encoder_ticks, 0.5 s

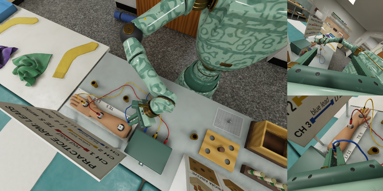R joints 79 52 -91 97 68 -112 -32, 563 -415 142, 38 -62 -68, -86 -51 -2, 11. L joints 65 40 -37 88 -67 88 -61, 496 118 417, -17 -98 -7, -89 12 44, 110. Torso joints 327. Base. Camera 656 -313 737, -36 -12 -93, -24 97 -3
2949,2637,1015,3150,2824,779,1685,11,2793,2508,1622,3050,1288,3055,1357,110,327,0,0,2048

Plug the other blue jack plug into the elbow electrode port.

2947,2642,1019,3112,2799,829,1636,0,2793,2508,1622,3050,1288,3055,1357,110,327,0,0,2048
